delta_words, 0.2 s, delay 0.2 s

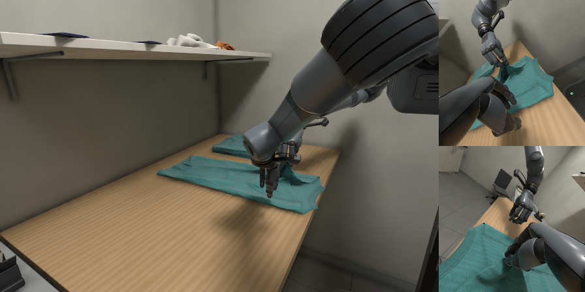R 254 344 848, -9 99 -10, -67 -14 -73, 0, tips 15 40 125, 24 52 125, 6 52 126, -13 48 121. L 147 361 674, 2 100 5, -33 6 -94, 27, tips 17 -25 124, 25 -68 124, 6 -69 125, -15 -69 121. Base. Camera 1251, -1 31 95, 100 3 0

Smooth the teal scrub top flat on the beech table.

R left 18 down 33 near 29 tipnear 4 ccw 1 tipleft 4t508544475i498473486m500485491r500500500 L left 36 up 14 near 19 tipaway 1 ccw 2 tipright 1 close 1t500500500i500500500m500500500r500500500 B500500500
